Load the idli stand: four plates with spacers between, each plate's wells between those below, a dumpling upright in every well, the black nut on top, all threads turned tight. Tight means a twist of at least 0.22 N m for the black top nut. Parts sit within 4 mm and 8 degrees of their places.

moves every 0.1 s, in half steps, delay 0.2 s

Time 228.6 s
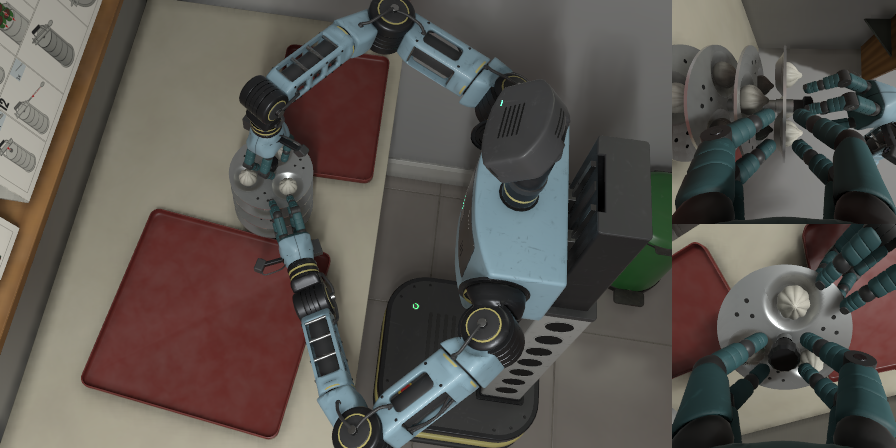C564 R473854460500600500448500414031t519476631i519524631m481523631r481476631e531805509 L480865439469500595500400500017t519517631i519483631m481484631r481517631e521842318

R502498499500342500500
R502498499500338500500
R503498501499336498500
R503498501499336498500
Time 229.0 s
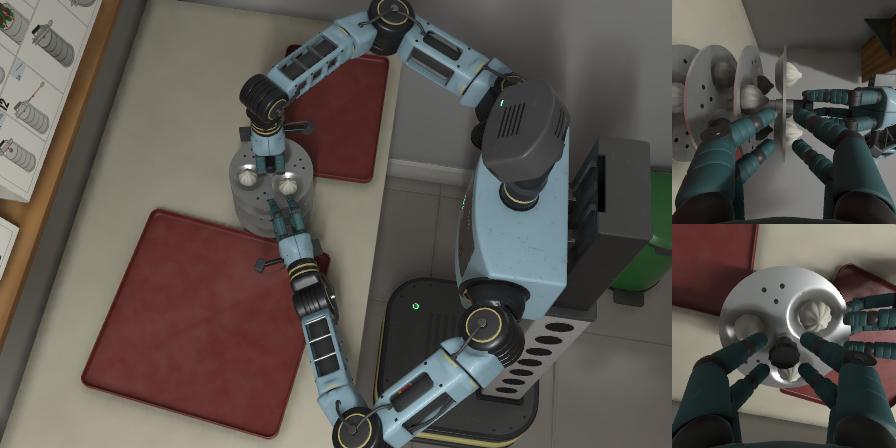C564 R473853460500600500512500401031t519476631i519524631m481523631r481476631e531806509 L480865439469500595500400500017t519517631i519483631m481484631r481517631e521842318

R503500501500336500500e500502500
R502498499500338500500
R502498499500338500500
R503498501500336500500
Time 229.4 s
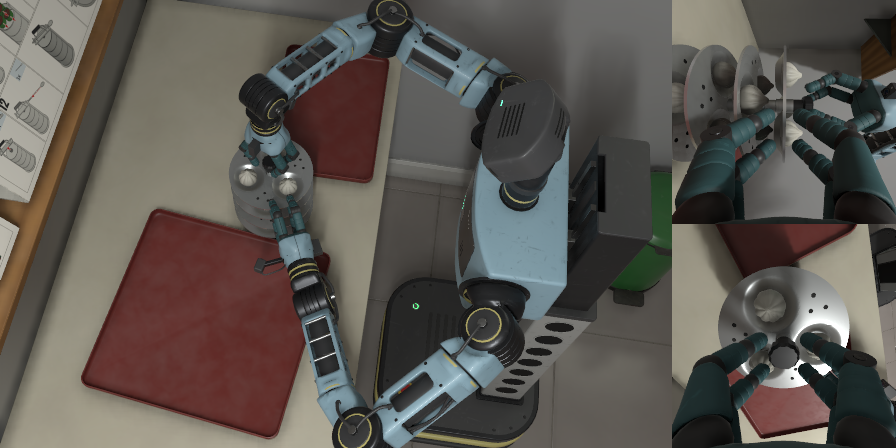C564 R473853460501600500590499457031t519476631i519524631m481523631r481476631e531808509 L480865439469500595500400500017t519517631i519483631m481484631r481517631e521842318

R503500501498336501500
R503500501498336501500
R503500501500336500500
R502498499500336500500
